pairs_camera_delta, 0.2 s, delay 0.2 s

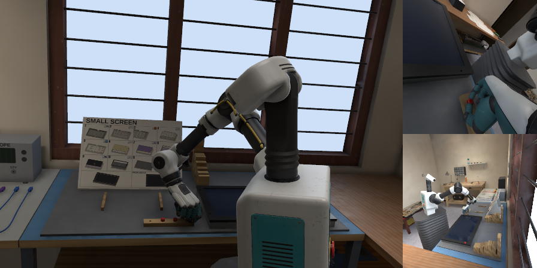R -49 301 1198, -9 96 25, 81 21 -54, 2, tips 18 34 106, 18 58 107, 7 43 66, -9 40 59, -21 39 54. Base. Camera 1433, 8 -96 -25

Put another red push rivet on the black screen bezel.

position x=+32 y=-31 z=+0 rotation rx=-1.3 ry=+5.4 rz=+0.7 grip=-2 thumb thumb_x=+0 thumb_y=+6 thumb_z=-3 index index_x=+1 index_y=-7 index_z=-4 middle middle_x=+0 middle_y=+1 middle_z=-3 ring ring_x=+0 ring_y=+1 ring_z=-2 little little_x=+0 little_y=+1 little_z=-3 | base forward=+0 left=+0 turn_left=+0.0
